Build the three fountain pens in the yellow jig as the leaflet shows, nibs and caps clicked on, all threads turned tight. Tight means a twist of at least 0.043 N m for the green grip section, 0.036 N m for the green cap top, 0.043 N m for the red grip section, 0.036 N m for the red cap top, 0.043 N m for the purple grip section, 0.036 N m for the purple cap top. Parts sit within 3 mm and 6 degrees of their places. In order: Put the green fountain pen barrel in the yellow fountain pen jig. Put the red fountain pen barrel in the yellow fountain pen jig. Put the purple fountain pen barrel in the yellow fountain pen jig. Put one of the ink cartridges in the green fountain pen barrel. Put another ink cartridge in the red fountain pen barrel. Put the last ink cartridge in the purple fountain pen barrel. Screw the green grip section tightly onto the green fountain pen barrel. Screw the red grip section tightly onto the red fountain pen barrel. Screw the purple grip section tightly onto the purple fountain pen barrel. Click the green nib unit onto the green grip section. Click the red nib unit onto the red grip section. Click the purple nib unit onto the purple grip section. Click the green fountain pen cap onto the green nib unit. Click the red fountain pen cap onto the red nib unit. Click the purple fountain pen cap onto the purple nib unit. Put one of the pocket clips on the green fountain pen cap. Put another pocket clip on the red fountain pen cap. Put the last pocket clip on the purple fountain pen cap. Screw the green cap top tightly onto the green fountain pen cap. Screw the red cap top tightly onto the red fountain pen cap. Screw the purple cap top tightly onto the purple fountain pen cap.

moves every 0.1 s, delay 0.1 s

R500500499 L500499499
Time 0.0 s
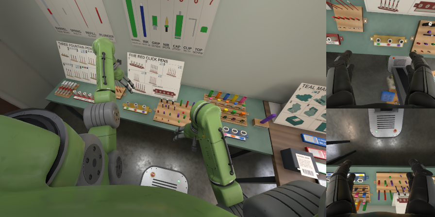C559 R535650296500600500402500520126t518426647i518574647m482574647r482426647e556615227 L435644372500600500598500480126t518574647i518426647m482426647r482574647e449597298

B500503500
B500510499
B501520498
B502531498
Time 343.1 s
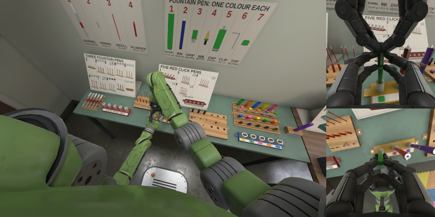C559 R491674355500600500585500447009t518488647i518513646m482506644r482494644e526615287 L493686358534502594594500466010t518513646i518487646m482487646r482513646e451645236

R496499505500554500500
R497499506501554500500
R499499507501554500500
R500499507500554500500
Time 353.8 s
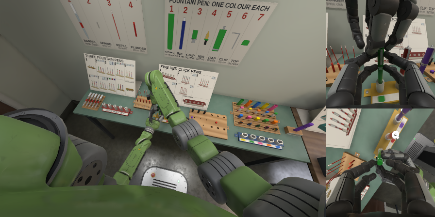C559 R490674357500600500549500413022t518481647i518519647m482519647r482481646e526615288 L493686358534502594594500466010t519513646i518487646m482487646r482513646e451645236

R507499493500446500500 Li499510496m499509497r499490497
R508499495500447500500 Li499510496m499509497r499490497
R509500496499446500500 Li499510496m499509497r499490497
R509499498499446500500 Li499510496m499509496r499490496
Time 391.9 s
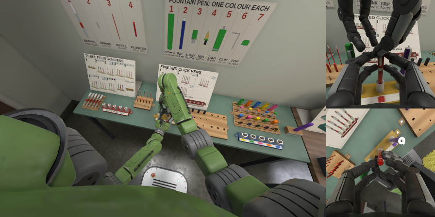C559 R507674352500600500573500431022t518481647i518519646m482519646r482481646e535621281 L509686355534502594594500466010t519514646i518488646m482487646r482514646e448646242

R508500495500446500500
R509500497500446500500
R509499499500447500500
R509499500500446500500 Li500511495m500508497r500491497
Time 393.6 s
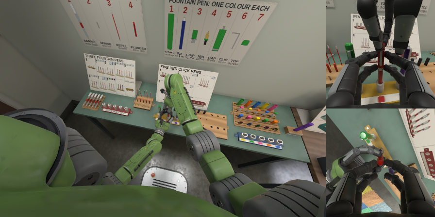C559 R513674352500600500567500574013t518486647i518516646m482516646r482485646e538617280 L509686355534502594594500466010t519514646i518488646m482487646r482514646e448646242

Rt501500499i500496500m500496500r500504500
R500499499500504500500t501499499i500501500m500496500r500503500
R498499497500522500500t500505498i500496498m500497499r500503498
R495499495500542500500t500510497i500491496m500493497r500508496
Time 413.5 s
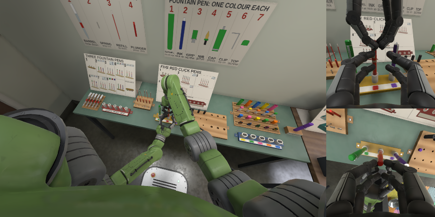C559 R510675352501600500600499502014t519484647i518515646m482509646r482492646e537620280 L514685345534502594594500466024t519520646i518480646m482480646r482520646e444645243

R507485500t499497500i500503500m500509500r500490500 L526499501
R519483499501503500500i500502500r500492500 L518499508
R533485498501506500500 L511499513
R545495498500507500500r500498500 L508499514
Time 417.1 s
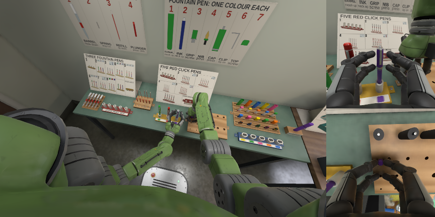C559 R554707353500600500598500480010t518487646i518513646m482509644r482492644e553630276 L525686351534502594594500466024t519520646i518480646m482480646r482521647e452647250

R499494499
R499495499m500499500r500501500
R500495499
hold
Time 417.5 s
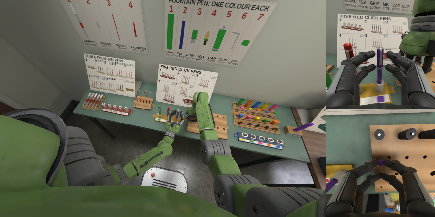C559 R554705353500600500598500480010t518487646i518513646m482508644r482493644e553630276 L525686351534502594594500466024t519520646i518480646m482480646r482521647e452647250

hold
hold
R500492500
R499482499
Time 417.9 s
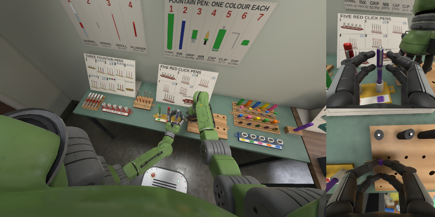C559 R554704353500600500598500480010t518487646i518513646m482508644r482493644e553630276 L525686351534502594594500466024t519520646i518480646m482480646r482521647e452647250

R498471499
R496462498500498500500
R488457497499484500500
R478458496499469500500
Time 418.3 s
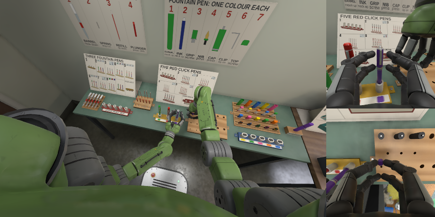C559 R552691352500600501599500484010t518487646i518513646m482508644r482493644e553628275 L525686351534502594594500466024t519520646i518480646m482480646r482521647e452647250

R468462496499461500500
R462466495499458500500
R462472495499462500500
R466477496499468500500
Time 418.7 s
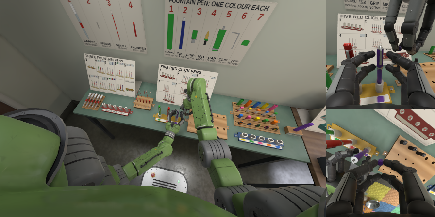C559 R537675350500600500589500545010t518487646i518513646m482508644r482493644e548621274 L525686351534502594594500466024t519520646i518480646m482480646r482521647e452647250

R474485498500470500500
R483492500500472500500e494485503 Le500501500
R492498500500482500500e497488502
R497500499e499495501
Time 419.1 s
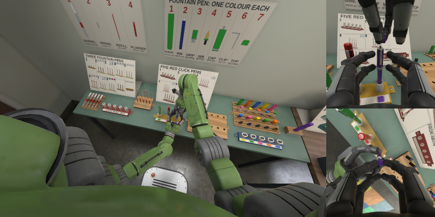C559 R529670350501600500568499574010t518487646i518513646m482508644r482493644e545617275 L525685351534502594594500466024t519520646i518480646m482480646r482521647e452647250

Re500499501
R500501499
hold
hold
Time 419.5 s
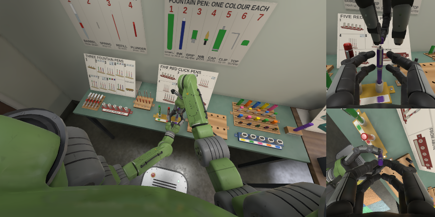C559 R529671350500600500566500575010t518487646i518513646m482508644r482493644e545616275 L525686351534502594594500466024t519520646i518480646m482480646r482521647e452647250

Ri501492498
hold
Lt500498500i500501500m500501500r500498500
R500501498 L499499500t500497499i500504499m500503499r500495499
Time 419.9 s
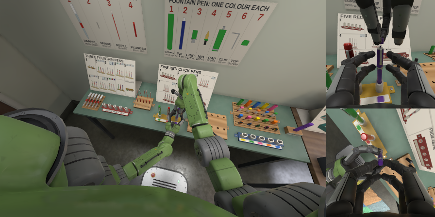C559 R529671350500600500566500575010t518488646i518513647m482508644r482493644e545616275 L525686351534502594594500466024t519520646i518480646m482480646r482521647e452647250

R500503498i501492497 Lt500499500i500501500m500501500r500498500
R500505498 Lt500498500i500503500m500502500r500497499
R500506499i501492497 Lt500496499i500506499m500506499r500494498
Ri501492497 Lt500497501i500503501m500503501r500496501
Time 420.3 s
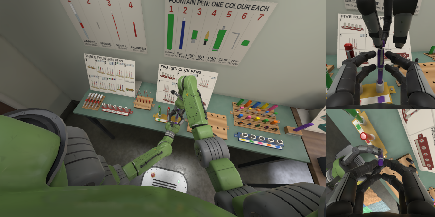C559 R529674350500600500566500575010t518487646i518513647m482508644r482493644e545617274 L525686352534502594594500466016t519516646i518484646m482483646r482516645e452647250

Ri501492497 Lt500497501i500503501m500503501r500498501
Ri501492497 Lt500497501i500498501m500498501r500503501
Ri501492497 Lt500499499i500502499m500501499r500498499
Ri501492497 Lt500496498i500507497m500507497r500493497
Ri501492497 Lt500493497i500511496m500511496r500489496
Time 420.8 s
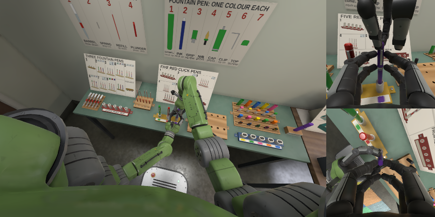C559 R529674350500600500566500575010t518487646i518513646m482508644r482493644e545617274 L525686352534502594594500466013t519514646i518485646m482485646r482514646e452647250

Ri501492497
Ri502492497 Lm500508497
Ri502492497
Ri502492497
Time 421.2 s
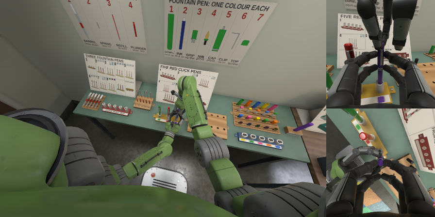C559 R529674350500600500566500575009t518487646i518513646m482508644r482493644e545617274 L525686352534502594594500466011t519513646i518486646m482486646r482513646e452647250

R500500499500504500500t500507497i502490496m500497499r500502499
R497500497500522500500t500510496i502486494m500493497r500506497
R495500495500542500500i502486494m500493497r500507497
R493500495500552501500i502486494
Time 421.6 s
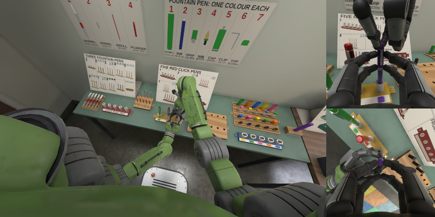C559 R528674349500600500586500551009t518488646i518513646m482506643r482494643e544619274 L525686352534502594594500466011t519513646i518486646m482486646r482513645e452647250

R492500497500554501500i502486494
R491500499500554500500i502486494
R491500500500554500500i502486494
R492500502500554500500i502486494
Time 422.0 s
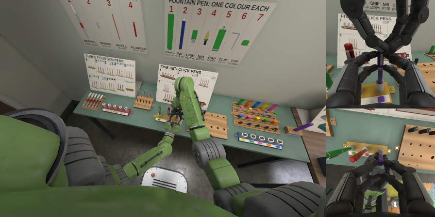C559 R524674349500600500596500474009t518488646i518513646m482507643r482494643e543622274 L525686352534502594594500466011t519513646i518486646m482486646r482513645e452647250

R493499503500554500500i502486494
R494500504500554500500i502486494
R495500506500554500500i502486494
R497499507500554500500i502486494
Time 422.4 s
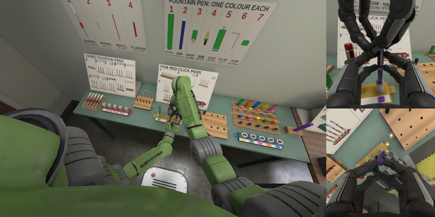C559 R522674350500600500557500418009t518488646i518513646m482507643r482494643e542623276 L525686352534502594594500466011t519513646i518486646m482486646r482513645e452647250

R498499507500554501500i502486494
R500499507500554501500i502486494
R501499507500554500500i502486494
R503500507500554500500i502486494
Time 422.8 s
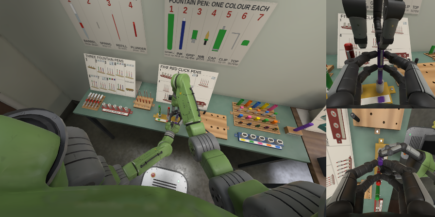C559 R521674354500600500480500402009t518488646i518513646m482507643r482494643e541624280 L525686352534502594594500466011t519513646i518486646m482486646r482513645e452647250

R504499506501553500500i502486494
R506499505501554500500i502486494
R507499504500554500500i502486494
R508500502500554500500i502486494
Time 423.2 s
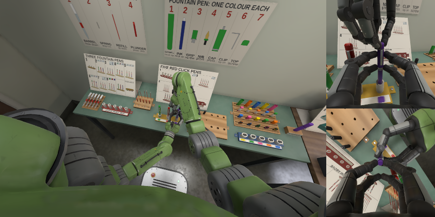C559 R523674357500600500411500454009t518488646i518513646m482507643r482494643e541625283 L525686352534502594594500466011t519513646i518486646m482486646r482513645e452647250

R508499501500554500500i502486494
R508499499500554500500i502486494
R508499498500554500500i502486494
R508499496500554500500i502486494
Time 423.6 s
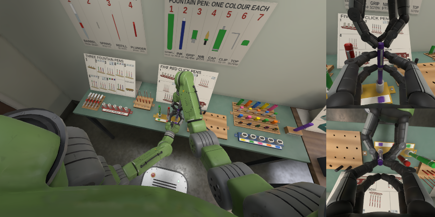C559 R527674357500600500405500531009t518488646i518512646m482507643r482494643e543626283 L525686352534502594594500466011t519513646i518486646m482486646r482513646e452647250

R507499495500551500500t500508497i502489496m500495498r500505498
R504499496500533500500t500503499i501496499m500498499r500502499
R502500497500513500500t500499500i500501500m500501500r500499500
Rt500499500i500501500m500501500r500499500
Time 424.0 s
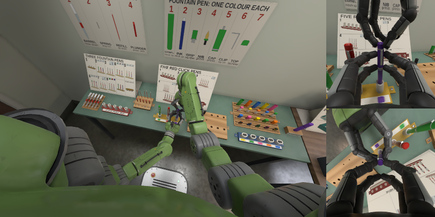C559 R529674356500600500431500573010t518487647i518513646m482507643r482494644e543628282 L525686352534502594594500466011t519513646i518486646m482486646r482513646e452647250

R500499499500497500500t500498500i500502500m500502500r500498500
R497499501500478500500t500498500i500502500m500502500r500498500
R494500503500457500500t500496499i500504499m500504500r500496500
R493500503500448500500t500497500i500503500m500505501r500494501
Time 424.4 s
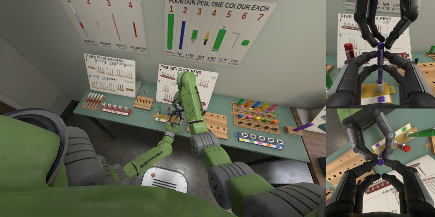C559 R527674357500600499413500548016t518484646i518516646m482510644r482491644e543627283 L525686352534502594594500466011t519513646i518486646m482486646r482513646e452647250

R492499501500446500500m500506502r500493502
R492499500501446500500t500499500m500506502r500493502
R492499498501446500500i500501500m500505502
R492499496500447500500r500497501
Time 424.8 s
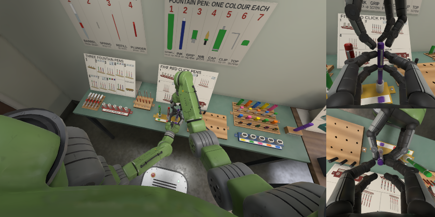C559 R525674357500600500402500481020t518482646i518518646m482516645r482484646e542626283 L525686351534502594594500466011t519513646i518486646m482486646r482513646e452647250

R493499495500447500500m500502501r500498501
R494499493500446500500
R495499492500446500500
R496500491500446500500
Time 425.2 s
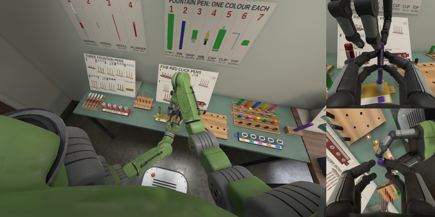C559 R522674355500600500445500417021t518481646i518519646m482518647r482482647e541625282 L525686352534502594594500466011t519513646i518486646m482486646r482513646e452647250

R498499491500446500500
R500499491500446500500
R501499491500447500500
R503500491500447500500
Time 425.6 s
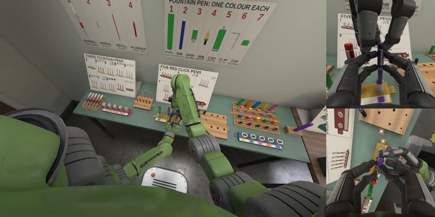C559 R521674351500600500531500405021t518481646i518519646m482518647r482482647e541624278 L525686352534502594594500466011t519513646i518486646m482486646r482513646e452647250

R504500492500446500500
R506499493500446500500
R507499494500447500500
R508499496500446500500
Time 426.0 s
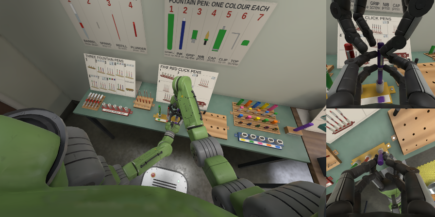C559 R523674349500600500585500447021t518481646i518519646m482518647r482482647e542623275 L525686352534502594594500466011t519513646i518486646m482486646r482513646e452647250

R508499497500446500500
R508500498500447500500
R509500500500446500500
R508499502500446500500
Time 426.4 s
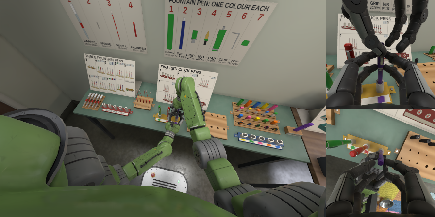C559 R527674348500600500594500533021t518481646i518519646m482518647r482482647e544620274 L525686352534502594594500466011t519513646i518486646m482486646r482513646e452647250

R507499504500449500500
R504499502500467500500
R502499500500486500500
hold
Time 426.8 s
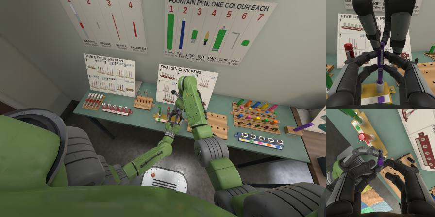C559 R529674350500600500568501574021t518481646i518519646m482518647r482482647e545618275 L525686352534502594594500466011t519513646i518486646m482486646r482513645e452647250

hold
R500499499501500500500
hold
R500499499500500500500
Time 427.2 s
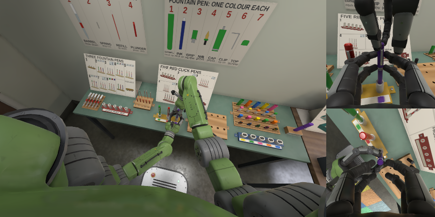C559 R529674350500600500566500575021t518481646i518519646m482518647r482482647e545618274 L525686352534502594594500466011t519513646i518486646m482486646r482513646e452647250

hold
hold
R499500499500501500500t500502500i500498500m500497500r500503500
R499500499500502500500t500504500i500496500m500495500r500505500
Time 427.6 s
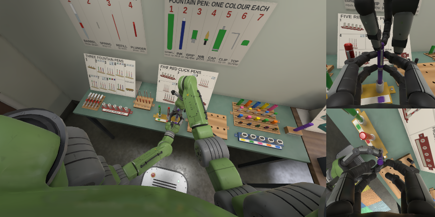C559 R529674350500600500567500574021t518482646i518519646m482518647r482482647e545618274 L525686352534502594594500466011t519513646i518486646m482486646r482513646e452647250

Ri500496500m500495500r500505500
Rt500504500i500496500m500495500r500505500
Rt500504500i500495500m500496500r500505500
R500499499500504500500t500504500m500497500
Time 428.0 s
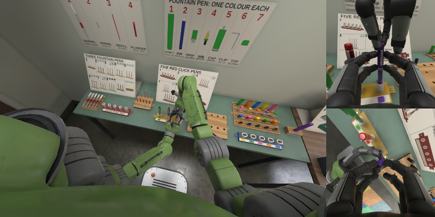C559 R529674350500600500568500574012t518486646i518515647m482513647r482487647e545618275 L525686352534502594594500466011t519513646i518486646m482486646r482513646e452647250

R497499497500522500500t500501499i500497498m500497498r500503498
R494500495500542500500t500505497i500491496m500492496r500508496
R493500495500551499500t500509496i500486494m500487494r500512494
R492499497500553500500t500509496i500486494
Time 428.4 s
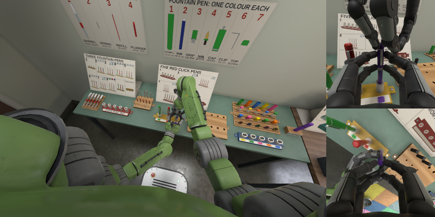C559 R527674348500600500595500531009t518487646i518513646m482506644r482494644e544620274 L525686352534502594594500466011t519513646i518486646m482486646r482513645e452647250

R491499499500554500500t500509496r500509496
R492499500500554500500m500491496
R492499502500554500500
R493499503500554500500
